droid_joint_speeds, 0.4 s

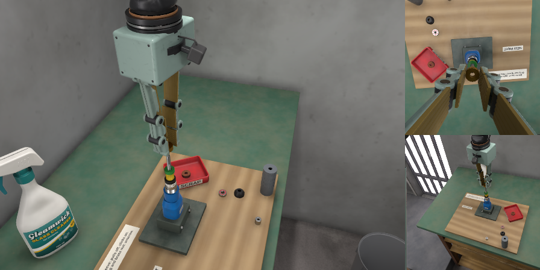R joints 1 29 95 0 56 -170, 796 -18 302, 0 0 -100, 19 98 0, 25. Torso joints 148. Camera 555 454 727, 25 -74 -62, -95 -32 0

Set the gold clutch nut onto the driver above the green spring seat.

[0.00, 0.01, 0.03, 0.00, -0.04, 0.00, 1.00, 0.000]
